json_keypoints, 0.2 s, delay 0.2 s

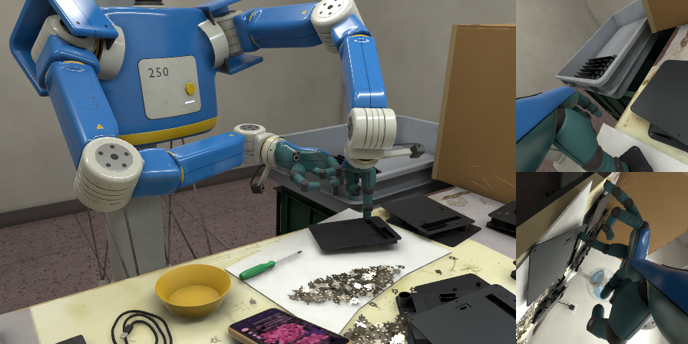R 563 24 857, 83 -53 -18, 55 82 14, 5, tips 18 32 107, 18 62 108, 6 43 74. L 552 156 781, 2 9 -100, 79 -61 -4, 52, tips 14 2 124, 15 -95 125, 6 -35 76. Base. Camera 1022 -606 1155, -67 66 -33, 70 71 0
{"right": {"points": [463.2, 88.0, 878.8, 555.6, 14.0, 855.6, 569.7, 34.8, 859.1], "thumb": [18.1, 32.3, 106.6], "index": [17.8, 61.9, 107.8], "middle": [6.4, 43.4, 74.1]}, "left": {"points": [549.2, 144.6, 900.3, 580.4, 133.6, 779.5, 523.7, 177.6, 782.2], "thumb": [14.4, 2.1, 124.3], "index": [15.1, -94.6, 125.4], "middle": [5.6, -34.8, 76.4]}, "base": [0.0, 0.0, 0.000]}

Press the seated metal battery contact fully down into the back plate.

{"right": {"points": [464.2, 88.3, 878.2, 556.7, 14.3, 854.9, 570.6, 34.9, 858.4], "thumb": [18.0, 32.4, 106.7], "index": [17.6, 61.5, 107.7], "middle": [6.4, 43.4, 73.6]}, "left": {"points": [550.5, 143.1, 903.5, 579.5, 133.8, 782.2, 523.5, 177.2, 786.2], "thumb": [15.6, 0.4, 124.7], "index": [15.1, -94.5, 125.5], "middle": [5.6, -34.8, 76.5]}, "base": [0.0, 0.1, 0.000]}
